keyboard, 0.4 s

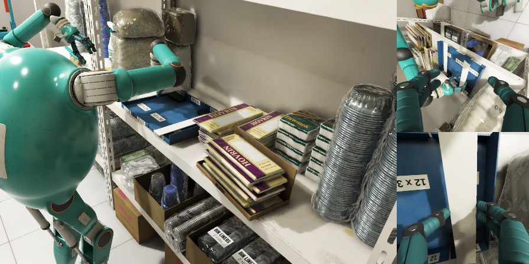R -188 626 1489, -10 98 15, -60 -19 78, 46, tips 0 -31 145, 12 31 147, -12 31 147. L -477 434 1411, 64 73 -23, -56 65 51, 89, tips 0 56 146, 12 -50 147, -12 -50 147. Base. Camera 1564, 3 50 87, 100 -5 0

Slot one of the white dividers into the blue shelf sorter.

R> d25 r23 s56 i17 j13 x15 L> d83 f32 s11 e4 x30 thumb 0 -11 0 index 0 14 0 middle 0 14 0
